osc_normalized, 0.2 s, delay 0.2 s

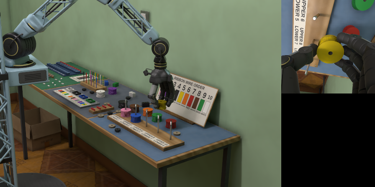R 617 -491 153, 2 -1 -100, 94 33 1, 47, tips 0 -32 175, 30 26 177, 0 38 179, -30 25 176. Base. Camera -384 -2140 821, 45 84 -31, 88 -47 1

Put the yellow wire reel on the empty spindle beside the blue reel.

[-0.049, 0.020, 0.012, 0.000, 0.000, 0.000, 0.58, 0.000, 0.000, 0.000, 0.000, 0.000, 0.000, 0.000, 0.000, 0.000, 0.000, 0.000, 0.000, 0.000, 0.000, 0.000]
